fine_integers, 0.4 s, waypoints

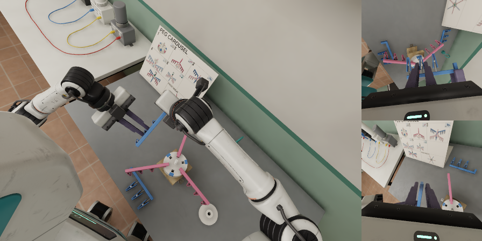R 518 -50 317, 43 37 -82, -7 -90 -44, 25. L 439 0 254, 15 -62 -77, 90 -25 37, 16. Base. Camera 209 -156 832, 50 8 -86, 40 -90 14
51832,-5002,31721,-26399,2299,-5809,2484,43876,7,25393,20562,13851,-3124,1638,0,0,0

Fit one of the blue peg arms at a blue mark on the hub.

51807,-4908,31561,-26396,2296,-5806,0,43863,11,25405,20557,13847,-3124,41,-1,1,3
